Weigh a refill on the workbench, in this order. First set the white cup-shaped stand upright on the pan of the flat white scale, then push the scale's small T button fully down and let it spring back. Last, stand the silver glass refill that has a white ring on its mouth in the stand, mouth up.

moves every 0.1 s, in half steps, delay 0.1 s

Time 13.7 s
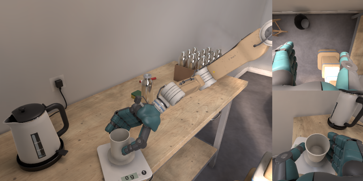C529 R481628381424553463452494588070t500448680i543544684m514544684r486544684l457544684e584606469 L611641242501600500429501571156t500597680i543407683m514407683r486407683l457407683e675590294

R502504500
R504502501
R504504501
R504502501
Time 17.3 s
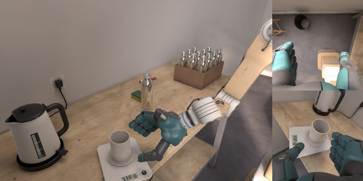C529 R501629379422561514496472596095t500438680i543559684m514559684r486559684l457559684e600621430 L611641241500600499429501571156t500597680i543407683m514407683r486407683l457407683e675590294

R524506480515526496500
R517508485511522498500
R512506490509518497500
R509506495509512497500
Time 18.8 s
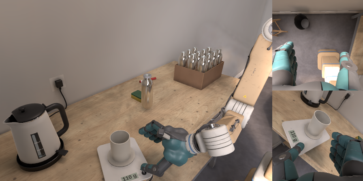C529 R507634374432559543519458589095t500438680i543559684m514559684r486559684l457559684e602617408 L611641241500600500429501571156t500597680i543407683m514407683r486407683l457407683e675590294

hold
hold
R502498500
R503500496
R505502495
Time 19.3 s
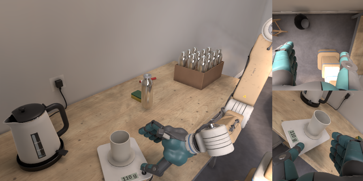C529 R507634374432559543519458589095t500438680i543559684m514559684r486559684l457559684e602617409 L611641241500600500429501571156t500597680i543407683m514407683r486407683l457407683e675590294

R505502493
R505504495
R503504496
R502506500
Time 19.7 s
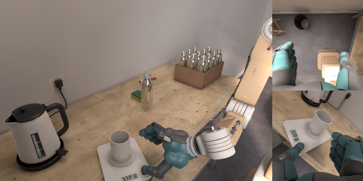C529 R507636372432559543520458589095t500438680i543559684m514559684r486559684l457559684e602617407 L611641241500600500429501571156t500597680i543407683m514407683r486407683l457407683e675590294

R502506500
R502508502
R502512502
R502496502500500500500
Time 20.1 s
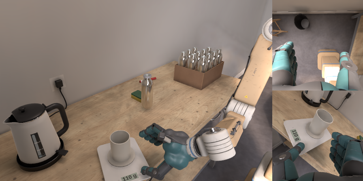C529 R507636372432559543520459589094t500439680i543559684m514559684r486559684l457559684e602617407 L611641241500600500429501571156t500597680i543407683m514407683r486407683l457407683e675590294

Rt500496500
R501496504502500498500
Rt500496500
hold
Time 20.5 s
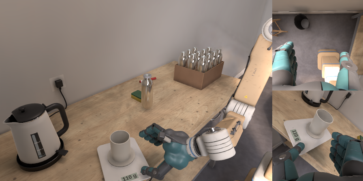C529 R507636372432559543520459589095t500439680i543559684m514559684r486559684l457559684e602617407 L611641241500600500429501571156t500597680i543407683m514407683r486407683l457407683e675590294

hold
R505480509t500497500
R509460520
R517454543499504506500t500499500
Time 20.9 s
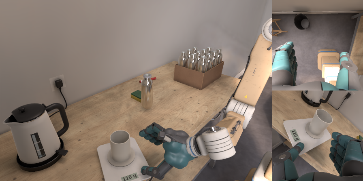C529 R507635373432559543520459589096t500437680i543559684m514559684r486559684l457559684e602617408 L611641241500600500429501571156t500597680i543407683m514407683r486407683l457407683e675590294

R524458567500508514500t500497500i500504500m500504500r500504500l500504500
R530466590499510516500
R534470601499510516500
R533472607499510516500
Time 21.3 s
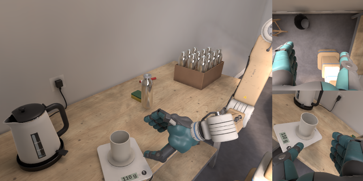C529 R513626388429554545527462588102t500435680i543562684m514562684r486562684l457562684e609623419 L611641241500600500429501571156t500597680i543407683m514407683r486407683l457407683e675590294

R533474609499510516500
R531472608499512516500
R531470606499512516500
R533470609499510516500
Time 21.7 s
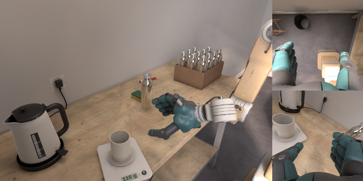C529 R518621408426548548535466587103t500434680i543563684m514563684r486563684l457563684e615627432 L611641242500600500429501571156t500597680i543407683m514407683r486407683l457407683e675590294

R533470607500510514500
R534468603500512514500
R532468601499512516500
R530474590499510516500
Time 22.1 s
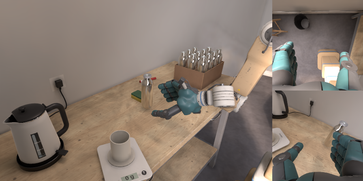C529 R525615430425540553544472585103t500434680i543563684m514563684r486563684l457563684e619627454 L611641242500600500429501571156t500597680i543407683m514407683r486407683l457407683e674589293

R525478581500510514500
R515484569500510512500 L504498501
R505488558498508510500
R495494544499504506500
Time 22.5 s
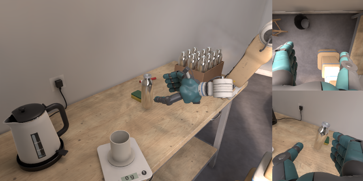C529 R530611448425533557552478582103t500434680i543563684m514563684r486563684l457563684e621621474 L611641242500600500429501571156t500597680i543407683m514407683r486407683l457407683e674589293

R491498531
R493500517
hold
hold
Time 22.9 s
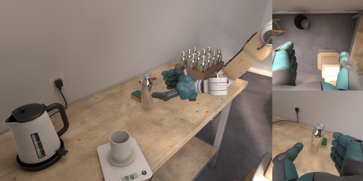C529 R528611455425531558554480582103t500434680i543563684m514563684r486563684l457563684e617614486 L611641242501600500429501571156t500597680i543407683m514407683r486407683l457407683e674589293

hold
hold
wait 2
R504496499
hold
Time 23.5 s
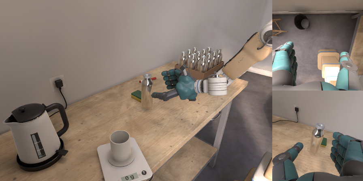C529 R528611455425532558554480582103t500434680i543563684m514563684r486563684l457563684e617614486 L611641242501600500429501571156t500597680i543407683m514407683r486407683l457407683e674589293

hold
hold
R490500513t500503500i500498500m500498500r500498500l500498500
R474504522502502502500t500505500i500495500m500495500r500495500l500495500
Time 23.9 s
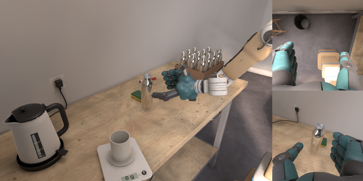C529 R528611455425531558554480582103t500434680i543563684m514563684r486563684l457563684e617615485 L611641242501600500429501571156t500597680i543407683m514407683r486407683l457407683e674589293

R462508532
R456510535502502500500t500505500i500495500m500495500r500495500l500495500
R455510537t500502500i500499500m500499500r500499500l500499500
R460510536500502500500t500507500i500498500m500498500r500498500l500498500
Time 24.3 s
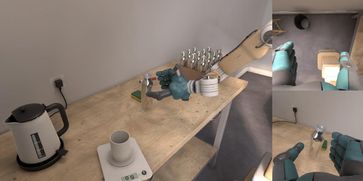C529 R520613461425530559556479580095t500438680i543558684m514558684r486558684l457558684e609606493 L611641242500600500429501571156t500597680i543407683m514407683r486407683l457407683e674589293

R465508531500502502500t500501500i500499500m500499500r500499500l500499500
R471504526t500506500i500497500m500497500r500497500l500497500
R479502519502500500500t500499500i500499500m500499500r500499500l500499500
R485502516t500499500
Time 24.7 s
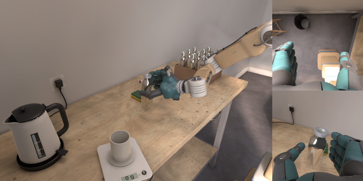C529 R512616468426529561557479580090t500441680i543557684m514557684r486557684l457557684e603598499 L611641242500600500429501571156t500597680i543407683m514407683r486407683l457407683e675589293

R492500509t500499500
hold
hold
hold
hold
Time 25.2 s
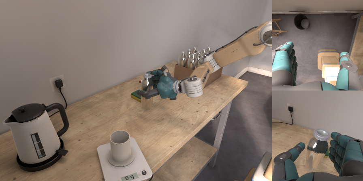C529 R509617470426529561557478579089t500441680i543556684m514556684r486556684l457556684e602596500 L611641242500600500429501571156t500597680i543407683m514407683r486407683l457407683e675589293

R509496497t500501500
R513494496t500504500i500499500m500499500r500499500l500499500
Rt500502500i500498500m500498500r500498500l500498500
R506494499t500507500i500492500m500492500r500492500l500492500
Rt500512500i500488500m500488500r500488500l500488500
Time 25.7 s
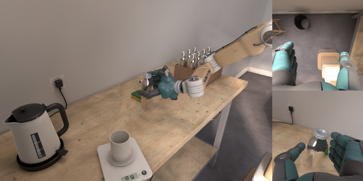C529 R511616469426529561557478579087t500443680i543556684m514556684r486556684l457556684e603597500 L611641242501600500429501571156t500597680i543407683m514407683r486407683l457407683e675589293

Rt500512500i500488500m500488500r500488500l500488500
Rt500512500i500488500m500488500r500488500l500488500
Rt500512500i500488500m500488500r500488500l500488500
Rt500502500i500499500m500499500r500499500l500499500
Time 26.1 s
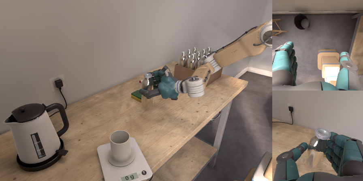C529 R511616469426529561557478579065t500453681i543543684m514543684r486543684l457543684e603597499 L611641242501600500429501571156t500597680i543407683m514407683r486407683l457407683e675589293

Rt500506499i500500499m500500499r500500499l500500499
Rt500512498i500498499m500499499r500498499l500498499
Rt500514497i500495499m500496499r500495499l500495499
Rm500495499
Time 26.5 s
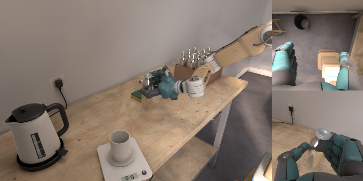C529 R511616469426529561557479579060t500455680i543541683m514541683r486541683l457541683e603597499 L611641242501600500429501571156t500597680i543407683m514407683r486407683l457407683e675589293

R502492500t500513497i500493499m500492499r500493499l500493499
R502478498
R501460494i500493499m500492499r500493499l500493499
R497444483500494500500t500510498i500494499m500494499r500494499l500494499
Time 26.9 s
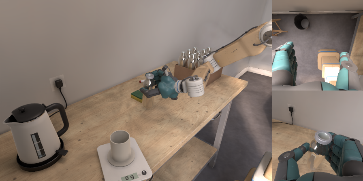C529 R511615469426529561557479579048t500463679i543536683m514536683r486536683l457536683e602596500 L611641242500600500429501571156t500597680i543407683m514407683r486407683l457407683e675589293

R491434466500486500500t500508499i500494500m500494500r500494500l500494500
R486436447500478500500t500495503i500500501m500500501r500500501l500500501
R489460458500482500500
hold
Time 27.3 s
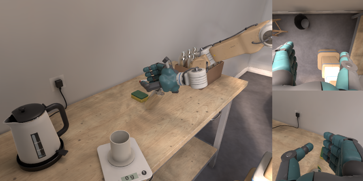C529 R508603461421529553549478585034t500471678i543531683m514531683r486531683l457531683e594586502 L611641242501600499429501571156t500597680i543407683m514407683r486407683l457407683e675589293

R502496500
hold
Rt500499500
hold
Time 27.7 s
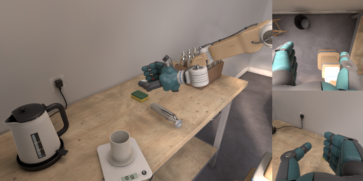C529 R507602459419529551546478586043t500464680i543533683m514533683r486533683l457533683e593585502 L611641242501600499429501571156t500597680i543407683m514407683r486407683l457407683e675590293

R502496498500500498500t500495500i500504500m500504500r500504500l500504500
R502496498505496493500t500490500i500510500m500510500r500510500l500510500
R500496498510494487500t500485500i500515500m500515500r500515500l500515500
R501496496513492484500t500481500i500518500m500518500r500518500l500518500
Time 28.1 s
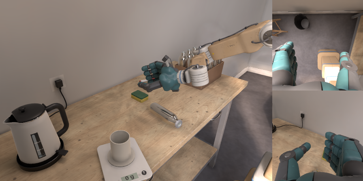C529 R507602459419531550543473586058t500458680i543541683m514541683r486541683l457541683e591583503 L611641242501600500429501571156t500597680i543407683m514407683r486407683l457407683e675589293

R499498494513490480500t500480500i500519500m500519500r500519500l500519500
R499498492516486474500t500483500i500515500m500515500r500515500l500515500
R499500492519484473500
R501500494519484473500
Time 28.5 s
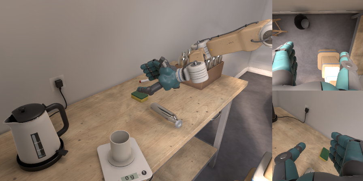C529 R507603457420538547531458585092t500441681i543559684m514559684r486559684l457559684e588578504 L611641242501600500429501571156t500597680i543407683m514407683r486407683l457407683e675589293

R503500494519484473500
R505500493519484473500
R505502493519482473500
R505502493519482473500
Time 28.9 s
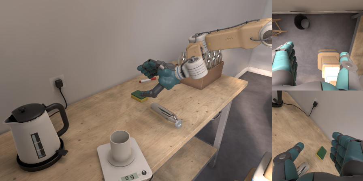C529 R507604455424547544510442581098t500437681i543561684m514561684r486561684l457561684e584569505 L611641242501600500429501571156t500597680i543407683m514407683r486407683l457407683e675589293

R507502493519482473500
R507502493517482472500
R507502495517480472500
R509504495517480472500
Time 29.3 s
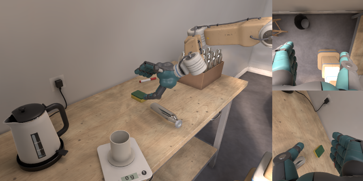C529 R507606454428556541487431571099t500436681i543561684m514561684r486561684l457561684e580559505 L611641242501600499429501571156t500597680i543407683m514407683r486407683l457407683e675590293

R513504494514480474500
R513504494514480474500
R513504494514478474500
R513506494514478474500
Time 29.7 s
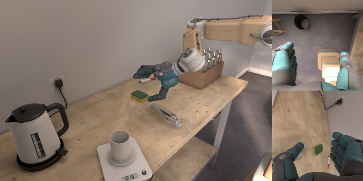C529 R509608452434565538462428559099t500436681i543561684m514561684r486561684l457561684e578550505 L611641242501600499429501571156t500597680i543407683m514407683r486407683l457407683e675590293

R515504494514476474500
R517504495514476474500
R519504497512476474500
R519506495510476473500
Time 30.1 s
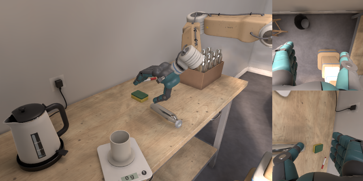C529 R512611450442574534439432542099t500436681i543561684m514561684r486561684l457561684e576542504 L611641242501600499429501571156t500597680i543407683m514407683r486407683l457407683e675590293

R519504495512476476500
R521506495510476475500
R521506495510474475500
R521504495510474475500
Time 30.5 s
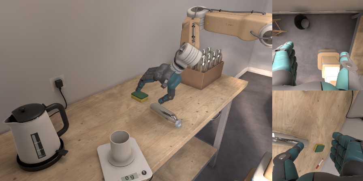C529 R516614448451581531421443524099t500436681i543561684m514561684r486561684l457561684e575536503 L611641242501600499429501571156t500597680i543407683m514407683r486407683l457407683e675590293

R523506494508474475500
R525506496506474477500
R525506496506472477500
R527506494506472477500
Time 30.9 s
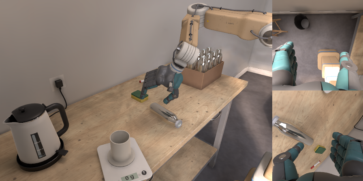C529 R521617446461588527408460501099t500436681i543561684m514561684r486561684l457561684e575531501 L611641242501600500429501571156t500597680i543407683m514407683r486407683l457407683e675590293

R527506494504472476500
R527506494504472476500
R527506494504472476500
R530506493502470476500
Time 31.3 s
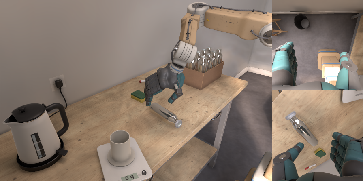C529 R525619443471593523405475482099t500436681i543561684m514561684r486561684l457561684e575531501 L611641242500600500429501571156t500597680i543407683m514407683r486407683l457407683e675590293

R530506493502470478500
R530506493499472480500
R530506493497472479500
R527504494499474482500
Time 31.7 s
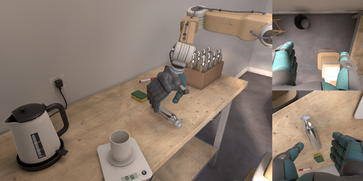C529 R531622441483597519408491461099t500436681i543561684m514561684r486561684l457561684e575535502 L611641242501600500429501571156t500597680i543407683m514407683r486407683l457407683e675590293

R526504492499478484500
R521502493496482485500
R519502495496484489500
R516500499497486491500
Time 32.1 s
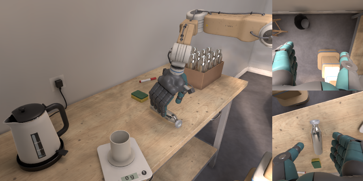C529 R535624438492599515416501447099t500436681i543561684m514561684r486561684l457561684e575539502 L611641242501600500429501571156t500597680i543407683m514407683r486407683l457407683e675590293

R514498498499490494500
R508496501
hold
hold
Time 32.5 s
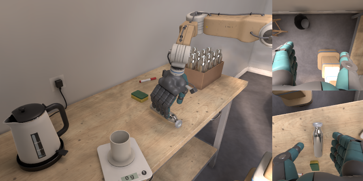C529 R537625438495599513419504442099t500436681i543561684m514561684r486561684l457561684e575541502 L611641242501600500429501571156t500597680i543407683m514407683r486407683l457407683e675590293

hold
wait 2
R505492507
hold
hold
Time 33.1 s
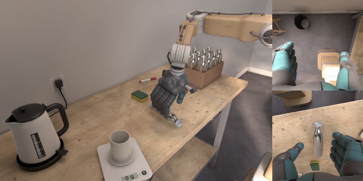C529 R537625438495599514419504442099t500436681i543561684m514561684r486561684l457561684e575540502 L611641242501600500429501571156t500597680i543407683m514407683r486407683l457407683e675590293

hold
R508514501498498502500t500501500i500499500m500499500r500499500l500499500
R511534498497496504500t500504500i500495500m500495500r500495500l500495500
R512550498497496506500
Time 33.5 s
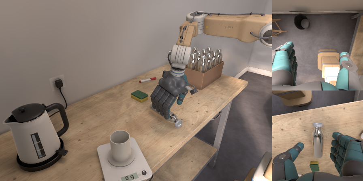C529 R537627438494599513419503441099t500436681i543561684m514561684r486561684l457561684e575541503 L611641242500600500429501571156t500597680i543407683m514407683r486407683l457407683e675590293

R511556498t500504500i500495500m500495500r500495500l500495500
R508554499498498502500i500499500m500499500r500499500l500499500
R504548499t500507500i500498500m500498500r500498500l500498500
R504534501t500501500i500499500m500499500r500499500l500499500
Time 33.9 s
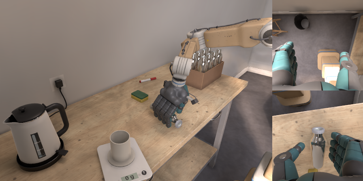C529 R538640437492599510421500439091t500440681i543556684m514556684r486556684l457556684e580563504 L611641242500600500429501571156t500597680i543407683m514407683r486407683l457407683e675590293

R504522501t500505500i500497500m500497500r500497500l500497500
R504510501t500499500i500499500m500499500r500499500l500499500
hold
Ri500501500m500501500r500501500l500501500
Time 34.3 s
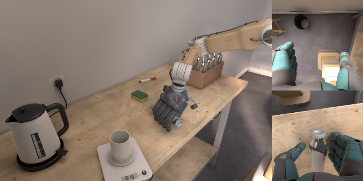C529 R538645436492599510421500439086t500443681i543555684m514555684r486555684l457555684e583573503 L611641242500600500429501571156t500597680i543407683m514407683r486407683l457407683e675590293

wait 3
R502496502
R500496500
hold
hold
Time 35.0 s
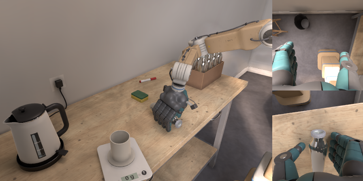C529 R538645436492599510421500439088t500442681i543555684m514555684r486555684l457555684e583573502 L611641242501600500429501571156t500597680i543407683m514407683r486407683l457407683e675590293

hold
R500494500t500501500i500499500m500499500r500499500l500499500
R498492502t500504500i500498500m500498500r500498500l500498500
R498492502t500502500
Rt500507500i500493500m500493500r500493500l500493500
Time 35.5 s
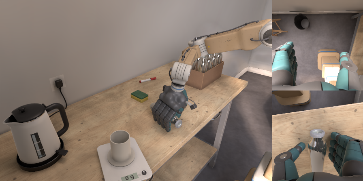C529 R537644436492599510421500439087t500442681i543555684m514555684r486555684l457555684e583573502 L611641242500600500429501571156t500597680i543407683m514407683r486407683l457407683e675590293

Rt500511500i500488500m500488500r500488500l500488500
Rt500512500i500488500m500488500r500488500l500488500
Rt500512500i500488500m500488500r500488500l500488500
Rt500512500i500488500m500488500r500488500l500488500
